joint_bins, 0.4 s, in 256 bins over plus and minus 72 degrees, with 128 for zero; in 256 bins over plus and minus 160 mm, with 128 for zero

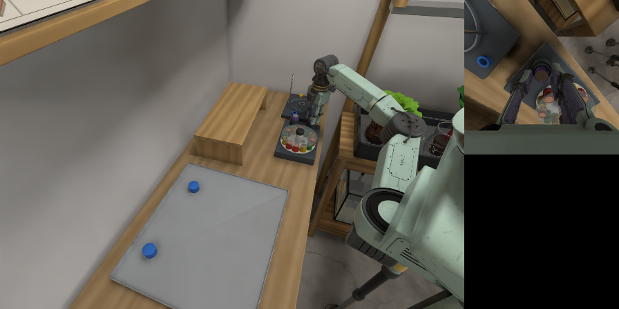R joints 84 101 -82 69 -83 101 99, 630 -467 97, 0 0 -100, -92 39 0, 35. Torso joints 618. Base. Camera 295 427 762, 49 -51 -71, -74 -67 -3

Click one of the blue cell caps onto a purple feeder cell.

127 130 129 126 129 130 127 74 128 128 128 128
